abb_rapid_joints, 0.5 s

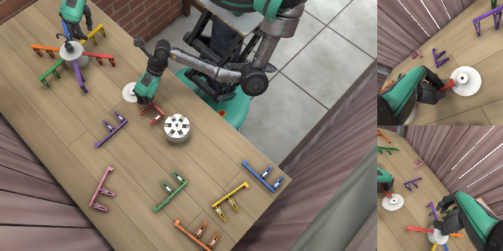R joints 64 65 -49 117 69 -74 26, 496 -219 236, 1 1 -100, 94 34 1, 23, tips 15 28 124, 23 66 125, 5 66 125, -10 40 66, -21 39 60. L joints 34 16 -52 106 2 -91 58, 472 12 41, 0 0 -100, -99 -10 0, 4, tips 14 -39 124, 21 -57 126, 4 -59 126, -10 -40 66, -22 -39 60. Torso joints 305. Base. Camera 700 475 1023, -25 -25 -94, -71 71 0
T_ROB_R: MoveAbsJ [64.0,65.0,-48.6,116.6,68.7,-73.6,26.4], vmax, fine, tool0;
T_ROB_R: g_MoveTo 22.6;
T_ROB_R: Set_thumb [15.0,28.1,124.2];
T_ROB_R: Set_index [23.2,65.8,125.3];
T_ROB_R: Set_middle [5.5,65.6,125.0];
T_ROB_R: Set_ring [-10.1,40.0,66.3];
T_ROB_R: Set_little [-21.4,39.0,59.6];
T_ROB_L: MoveAbsJ [33.5,16.1,-52.1,106.1,1.9,-91.5,58.4], vmax, fine, tool0;
T_ROB_L: g_MoveTo 4.3;
T_ROB_L: Set_thumb [13.9,-38.8,124.4];
T_ROB_L: Set_index [21.0,-56.8,126.1];
T_ROB_L: Set_middle [3.6,-59.4,126.1];
T_ROB_L: Set_ring [-9.8,-40.0,65.8];
T_ROB_L: Set_little [-21.6,-39.1,59.5];
Set_torso [304.9];
Set_base [0.0,0.0,0.0];

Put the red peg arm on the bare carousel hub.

T_ROB_R: MoveAbsJ [65.1,53.2,-50.9,115.1,59.5,-79.1,53.3], vmax, fine, tool0;
T_ROB_R: g_MoveTo 32.3;
T_ROB_R: Set_thumb [14.9,23.7,124.1];
T_ROB_R: Set_index [23.6,70.8,125.3];
T_ROB_R: Set_middle [6.8,69.9,124.8];
T_ROB_R: Set_ring [-10.2,40.1,65.9];
T_ROB_R: Set_little [-21.1,39.2,59.5];
T_ROB_L: MoveAbsJ [35.2,16.3,-35.6,115.1,7.7,-99.9,67.2], vmax, fine, tool0;
T_ROB_L: g_MoveTo 0.0;
T_ROB_L: Set_thumb [16.7,-59.8,115.1];
T_ROB_L: Set_index [20.5,-49.1,123.5];
T_ROB_L: Set_middle [4.4,-52.1,122.5];
T_ROB_L: Set_ring [-9.4,-40.1,66.0];
T_ROB_L: Set_little [-21.1,-39.3,60.2];
